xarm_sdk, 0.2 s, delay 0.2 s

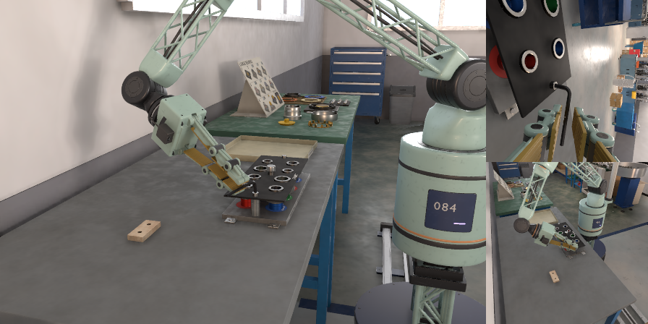R 565 -493 903, 33 81 -49, 25 43 87, 19. Base. Camera 1432 -188 1218, -91 -30 -29, -31 95 -1
arm.set_servo_cartesian([565.3, -493.4, 902.7, 119.7, -3.7, 155.7])
arm.set_gripper_position(92)
base.move(0.0, 0.0, 0.0)

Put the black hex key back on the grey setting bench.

arm.set_servo_cartesian([567.6, -487.8, 899.7, 119.9, -3.7, 155.7])
base.move(0.0, 0.1, 0.0)
